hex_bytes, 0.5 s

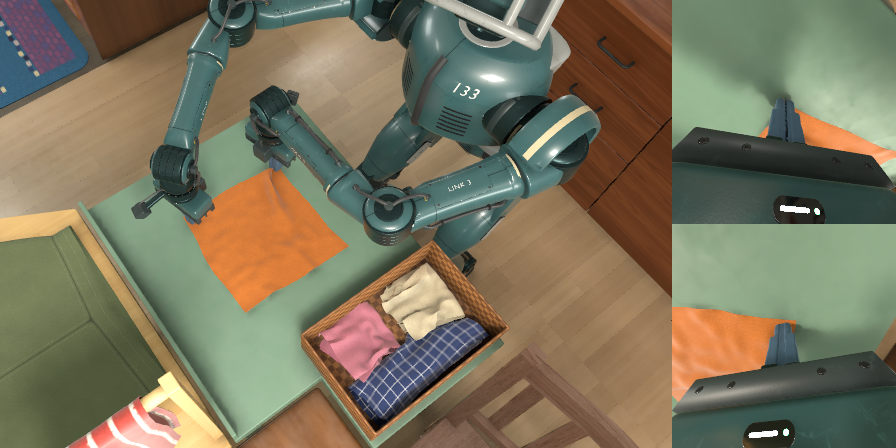R -241 1199 563, 0 100 0, -79 0 62, 0. L -77 1199 691, 0 100 0, 79 0 -61, 1. Base. Camera 1212, 4 91 42, 100 -4 0

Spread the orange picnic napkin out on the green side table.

7B688D8007F081477DFFF8846FA80280981877EFFF800800800
